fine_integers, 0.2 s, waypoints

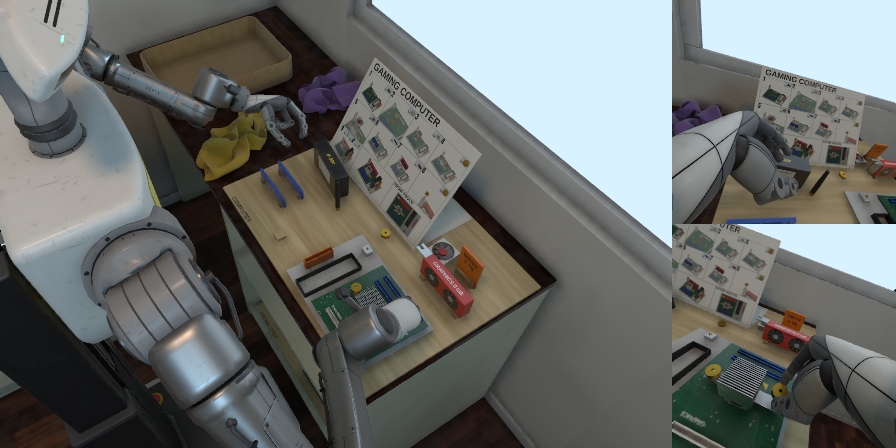R 458 -215 101, 0 28 -96, 100 -3 -1, 9, tips 16 33 134, 17 67 135, 7 49 68, -11 46 60. L 529 300 186, 13 -76 -64, -98 -17 0, 32, tips 15 -26 134, 26 -75 135, 7 -75 136, -11 -44 71. Base. Camera 81 -602 1133, 33 51 -79, 84 -54 0
45793,-21466,10127,-21038,-20294,-2904,896,1567,3295,13402,1669,6719,13520,714,4904,6755,-1095,4631,6001,52918,29986,18587,18664,-15642,8775,3221,1455,-2618,13414,2597,-7466,13524,689,-7451,13559,-1071,-4358,7090,0,0,0

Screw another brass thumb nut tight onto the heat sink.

45824,-21745,8451,-21079,-20289,-2887,0,1744,4979,12848,1872,4978,12957,706,4876,6818,-1093,4635,5995,52979,30034,18527,18657,-15631,8780,3208,1434,-2546,13402,2598,-7462,13526,690,-7446,13562,-1071,-4357,7099,-5,-3,-4
